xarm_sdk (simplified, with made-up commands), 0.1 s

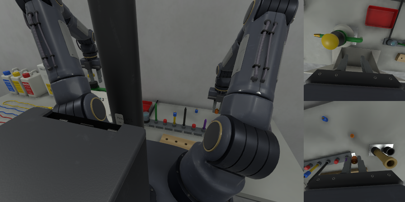R 520 -221 142, 0 -1 -100, -13 -99 1, 18. L 443 436 282, 0 0 -100, 4 -100 0, 39. Base. Camera -207 -102 613, 81 27 -52, 30 -95 -3
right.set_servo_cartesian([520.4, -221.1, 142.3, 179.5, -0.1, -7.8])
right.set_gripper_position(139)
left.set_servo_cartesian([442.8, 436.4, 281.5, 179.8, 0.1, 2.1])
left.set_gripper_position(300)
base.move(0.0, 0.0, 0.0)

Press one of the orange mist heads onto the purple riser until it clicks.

right.set_servo_cartesian([493.3, -186.7, 158.0, 180.0, -0.1, -1.2])
right.set_gripper_position(0)
left.set_servo_cartesian([442.6, 436.4, 281.6, 179.8, 0.0, 2.1])
base.move(0.0, 0.1, 0.0)
